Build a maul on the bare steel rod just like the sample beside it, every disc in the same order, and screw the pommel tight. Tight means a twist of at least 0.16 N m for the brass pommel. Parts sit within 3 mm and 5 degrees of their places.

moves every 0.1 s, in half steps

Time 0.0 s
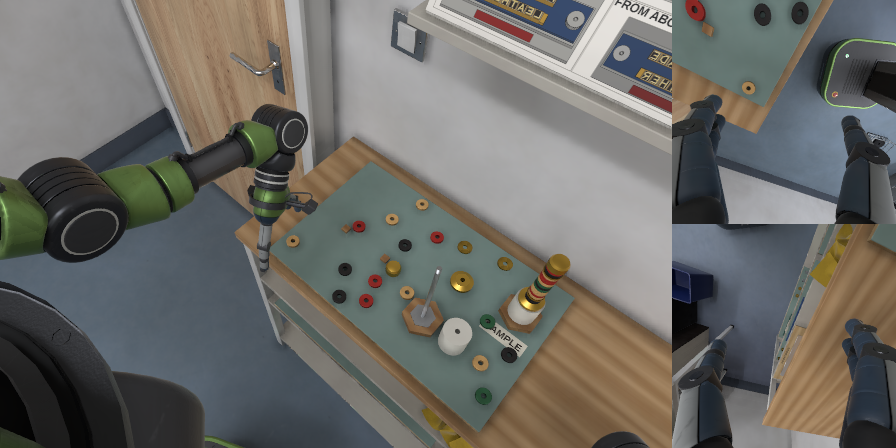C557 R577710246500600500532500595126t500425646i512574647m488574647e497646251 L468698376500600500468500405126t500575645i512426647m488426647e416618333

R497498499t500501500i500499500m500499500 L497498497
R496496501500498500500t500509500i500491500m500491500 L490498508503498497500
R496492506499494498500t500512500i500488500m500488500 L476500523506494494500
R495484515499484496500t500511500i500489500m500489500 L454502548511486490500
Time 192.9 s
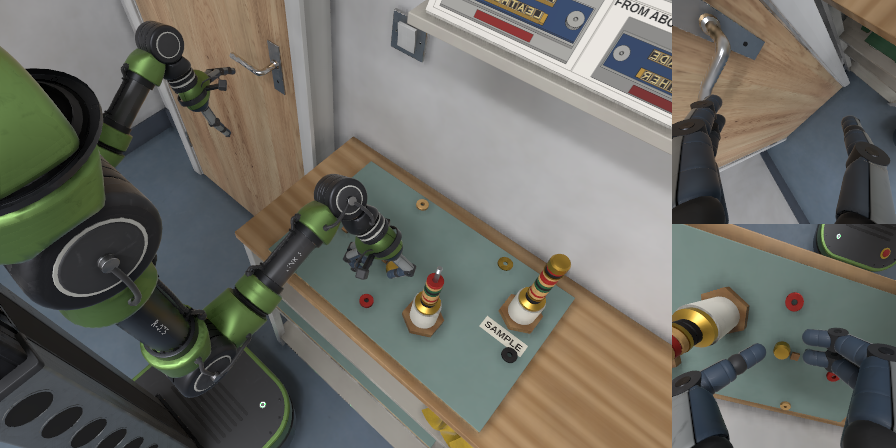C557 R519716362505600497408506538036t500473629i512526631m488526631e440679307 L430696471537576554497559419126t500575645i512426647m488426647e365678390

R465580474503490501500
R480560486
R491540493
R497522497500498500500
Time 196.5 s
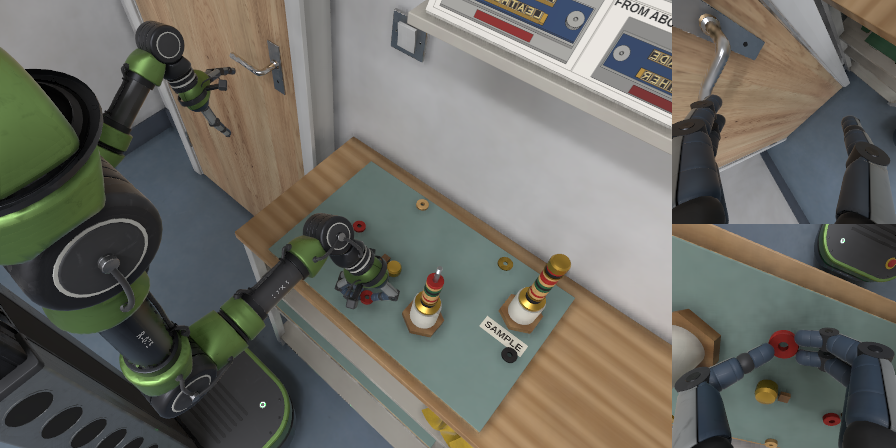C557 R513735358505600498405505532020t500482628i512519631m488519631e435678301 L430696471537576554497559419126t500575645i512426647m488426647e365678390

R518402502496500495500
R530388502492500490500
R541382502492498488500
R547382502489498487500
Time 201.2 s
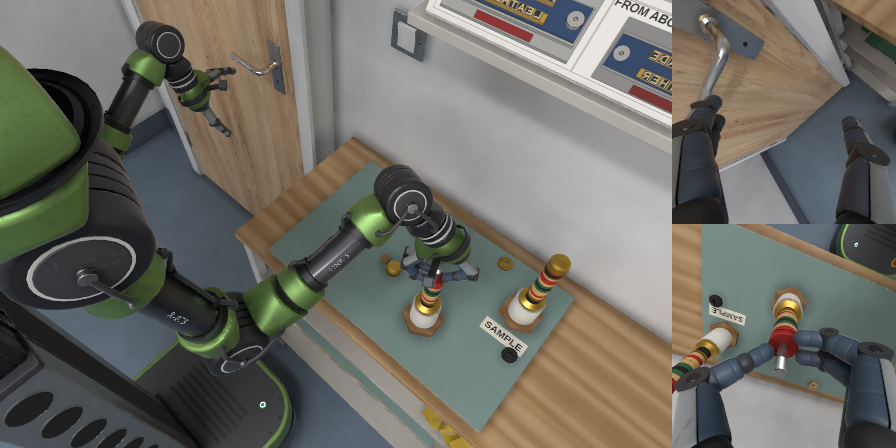C557 R543695348507600498406507532020t500482629i512519631m488518631e455677315 L430696471537576554497559419126t500575645i512426647m488426647e365678390

Rt500498500i500503500m500503500
R497500499t500496500i500504500m500504500
Rt500493500i500507500m500507500
Ri500505500
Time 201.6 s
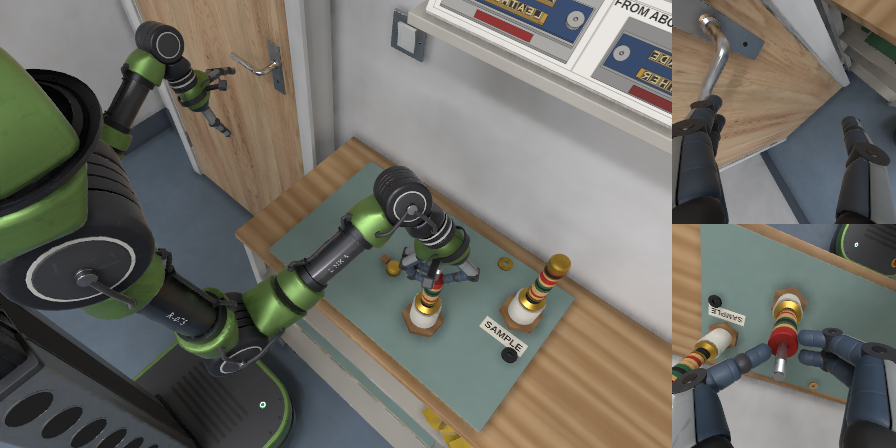C557 R543695348507600498406507532026t500479629i512521631m488521631e455677315 L430696471537576554497559419126t500575645i512426647m488426647e365678390

Rt500496501
Rt500498501
R498494501
R499486503t500499500
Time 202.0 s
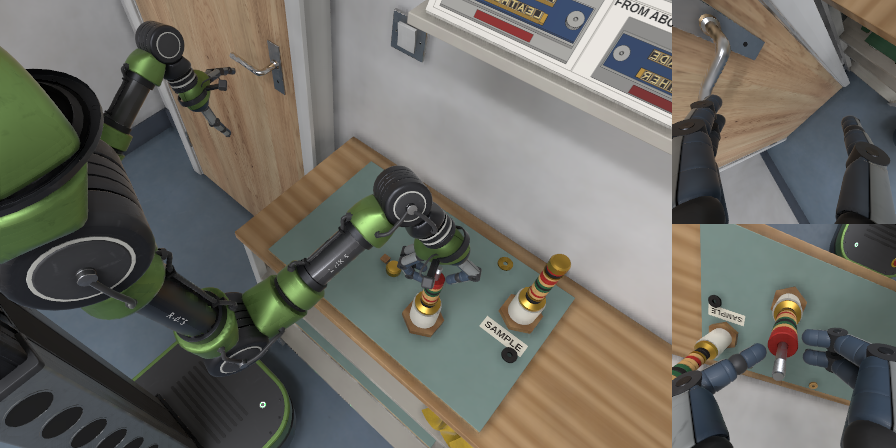C557 R543695348507600498406507532035t500474629i512526631m488526631e455677315 L430696471537576554497559419126t500575645i512426647m488426647e365678390

R503480514
R509478531498498501500
R514488557
R516502586501496502500
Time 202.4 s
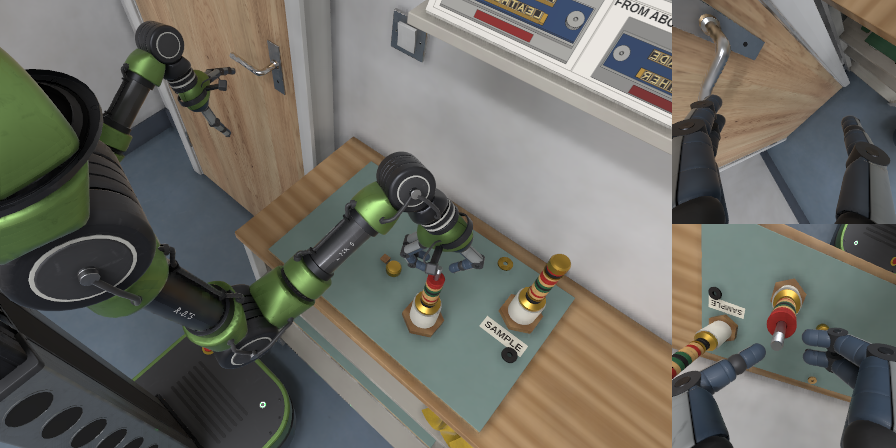C557 R544693353507600497405507532036t500473629i512526631m488526631e458676318 L430696471537576554497559419126t500575645i512426647m488426647e365678390

R513518608501494502500
R511530619501492502500
R509538622500490500500
R507542623502490499500
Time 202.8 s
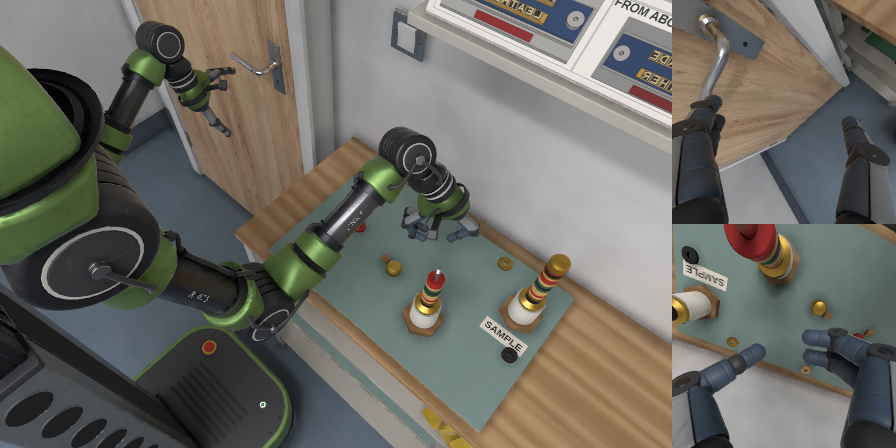C557 R546698374505600497404506527036t500473629i512526631m488526631e464673326 L430696471537576554497559419126t500575645i512426647m488426647e365678390

R509544622502490499500
R509544622502492499500
R508542618502492499500
R507538608502492499500
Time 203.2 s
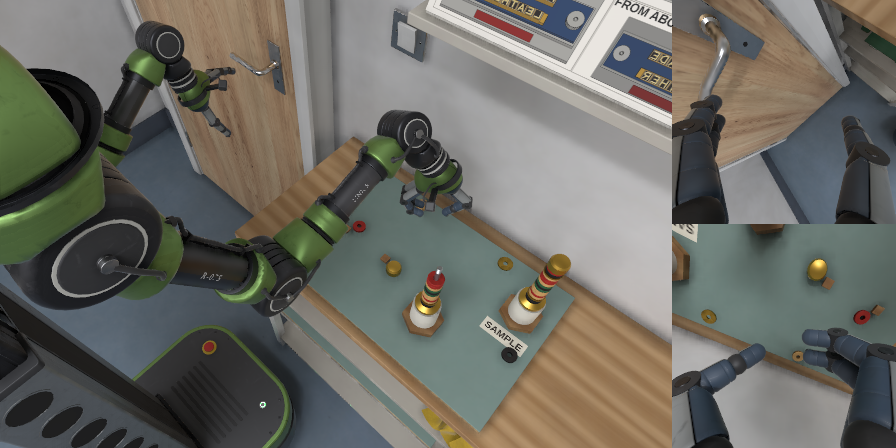C557 R548705394506600497403506522036t500473629i512526631m488526631e469669336 L430696471537576554497559419126t500575645i512426647m488426647e365678390

R506532587502492499500
R503522563
R503512537
R500504517
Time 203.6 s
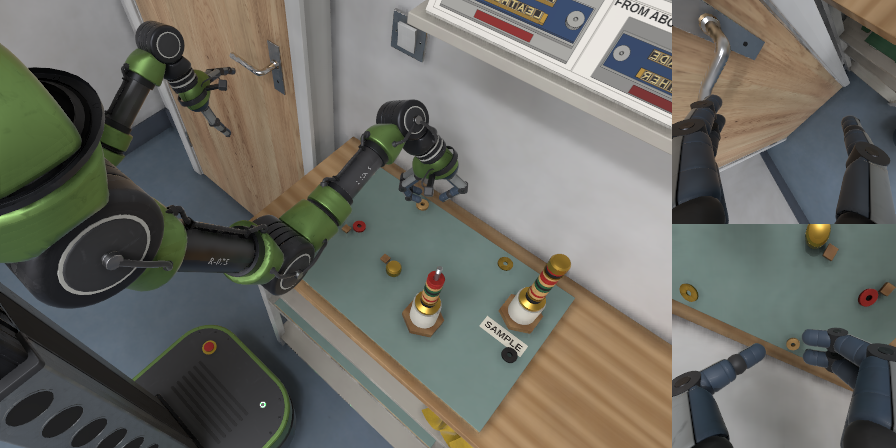C557 R549709405506600498402506520036t500473629i512526631m488526631e472665344 L430696471537576554497559419126t500575645i512426647m488426647e365678390

hold
hold
hold
R499504498 L499504498
R499516498e502516499 L499516498e501516504
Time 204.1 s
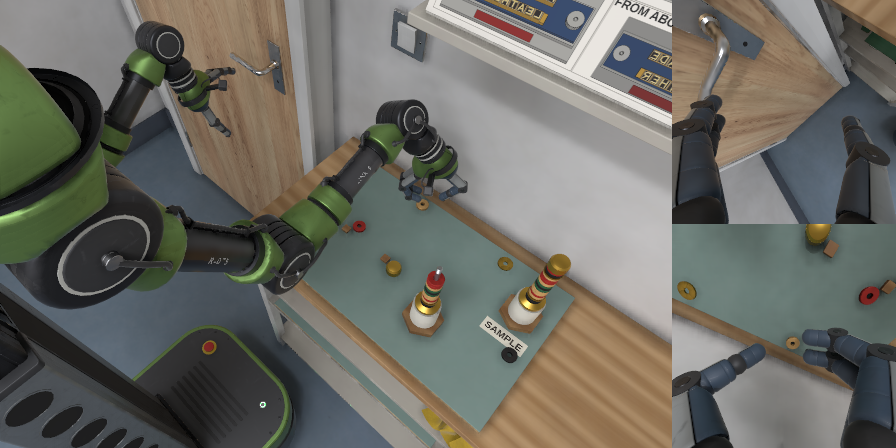C557 R549710405506600498402506520036t500473629i512526631m488526631e472665344 L430696471537576554497559419126t500575645i512426647m488426647e365678390

R499534498e502534499 L499534498e501534504
R499552498e502550499 L499552498e501550502
R499562498e500556500 L500562500e500556500
R499564498e500556500 L500564500e499556498
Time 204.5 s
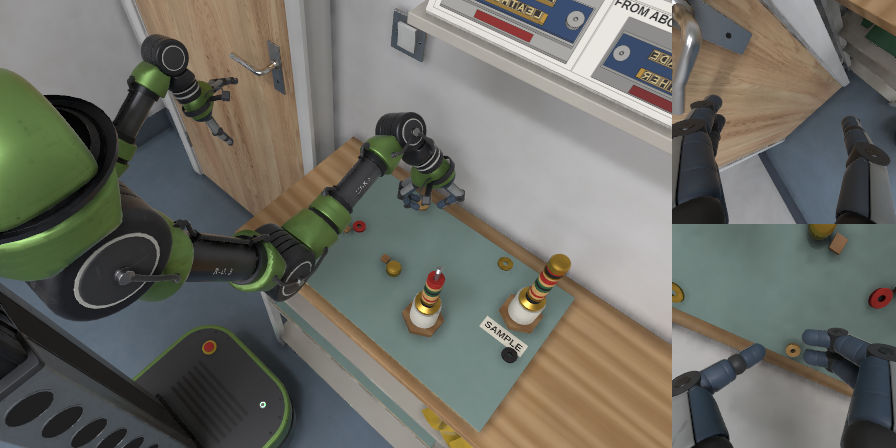C557 R549717405506600498402506520036t500473629i512526631m488526631e472671344 L430704471537576554497559419126t500575645i512426647m488426647e364685390

R497560499e500556500 L497560499e500556500
R497554499e502554499 L497554497e501556502
R497548499e503554501 L497548497e503556503
R499536498e503550501 L499536498e505550507
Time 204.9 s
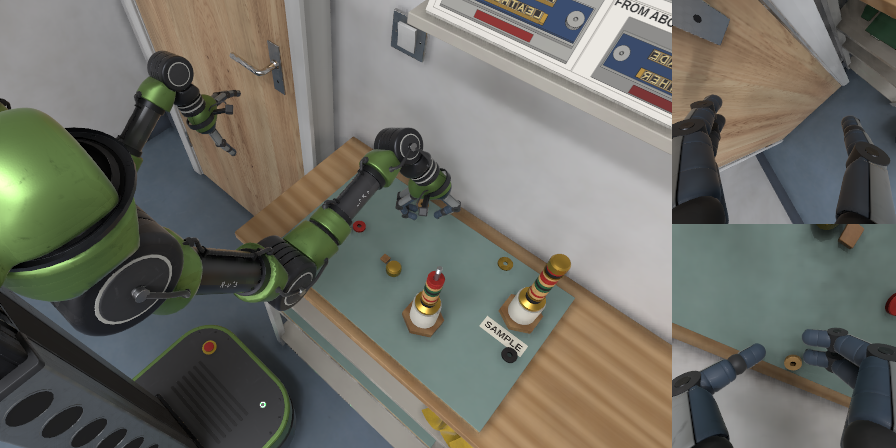C557 R549727405506600498402506520036t500473629i512526631m488526631e472681344 L430713471537576554497559419126t500575645i512426647m488426647e364694389

R499520498
hold
hold
hold
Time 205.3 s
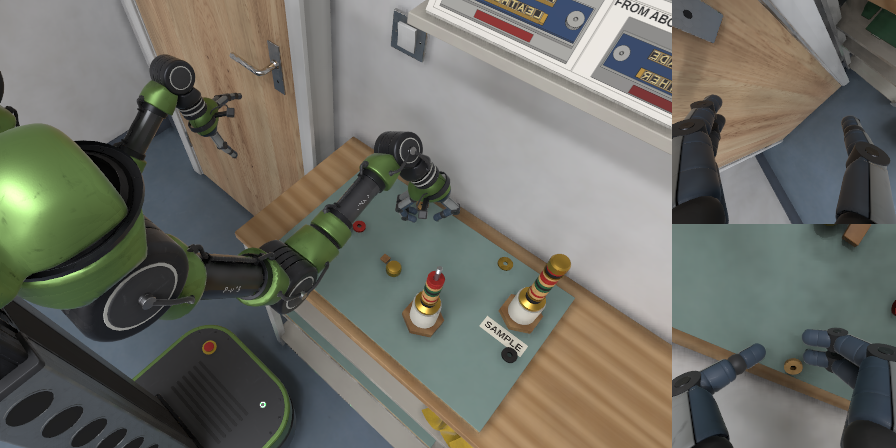C557 R549729405506600498402506520036t500473629i512526631m488526631e472685344 L430716471537576554497559419126t500575645i512426647m488426647e365698390

R498496507502498499500
R500492519502496499500
R502484542503492501500
R504476558501488502500
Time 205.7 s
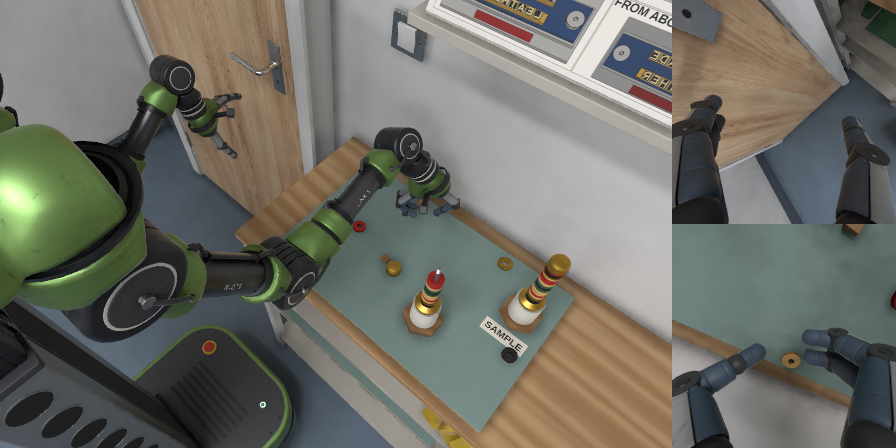C557 R549728409506600499402506517036t500473629i512526631m488526631e473684346 L430716471537576554497559419126t500575645i512426647m488426647e365698390

R504474571501484502500
R505478573502484499500 L497500499
R505490562502486499500
R507506549502490499500
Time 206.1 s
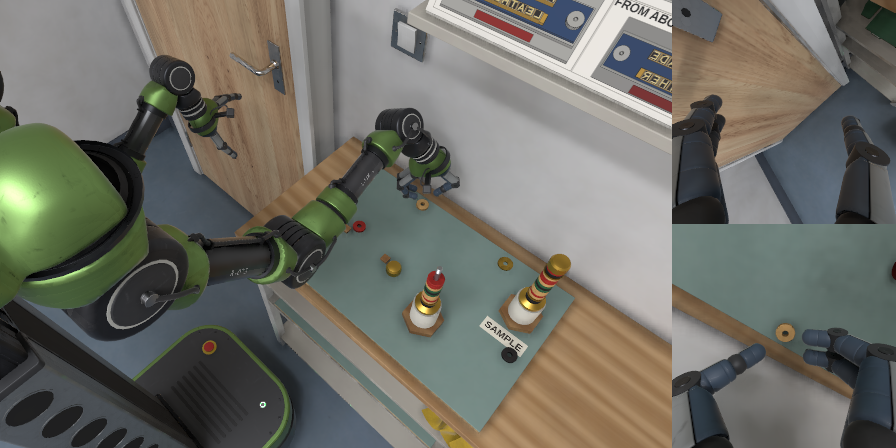C557 R550725420505600500401505509036t500473629i512526631m488526631e476678353 L430716471537576554497559419126t500575645i512426647m488426647e365698390

R504522530500492500500
R504532518
R502530506
R501522502
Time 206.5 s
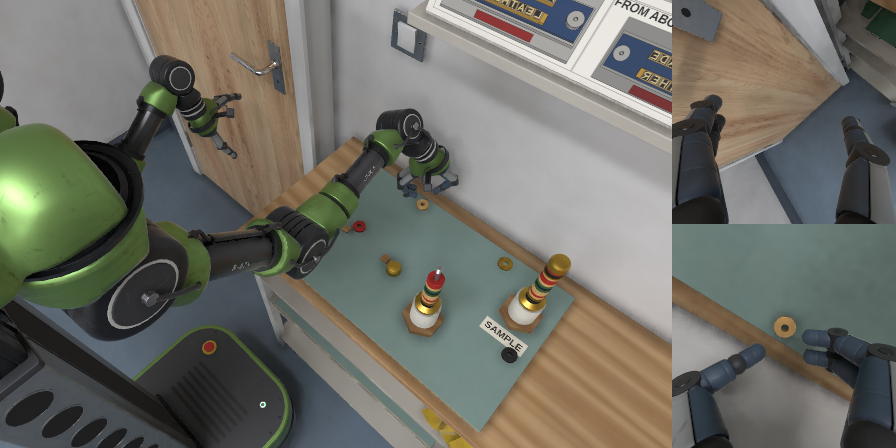C557 R551730424505600500400505506036t500473629i512526631m488526631e477675356 L430716471537576554497559419126t500575645i512426647m488426647e365698390

R499514498
hold
R499504498
hold
